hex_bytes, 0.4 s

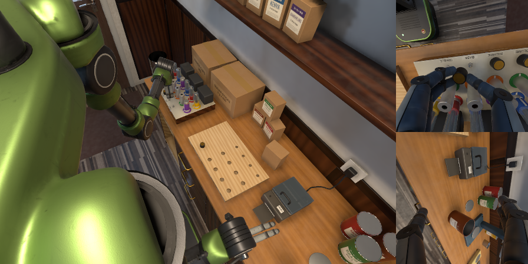R 177 789 137, 64 73 24, 69 -68 26, 126, tips 0 -75 146, 12 74 147, -12 74 147. L -183 872 913, 2 100 -8, -23 8 97, 15, tips 0 14 143, 12 -19 146, -12 -17 147. Base. Camera 996, -2 81 59, 100 2 0

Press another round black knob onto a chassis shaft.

80080080080080080000080080080080080080080080080082C8908D2800800800FE980080C80C80080080080080D7F9800800800
